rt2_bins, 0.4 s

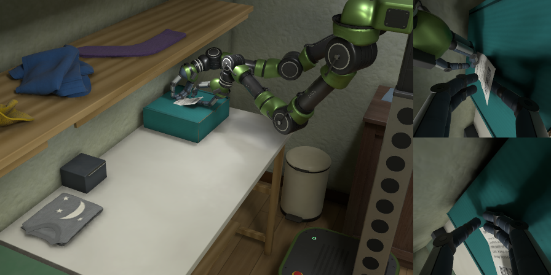R 825 -6 114, 34 47 -82, -48 -66 -58, 3, tips 0 -11 146, 12 10 147, -12 9 147. L 716 -2 132, 84 6 -53, -53 -4 -85, 19, tips 0 21 145, 12 -15 146, -12 -16 146. Base. Camera -144 1739 1040, 37 -79 -49, -90 -44 3

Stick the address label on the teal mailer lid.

0 128 128 128 128 128 128 247 128 128 128 128 128 128 128 128 128 100 151 143 128 128 128 173 128 136 127 128 121 128 128 121 128 128 128 128
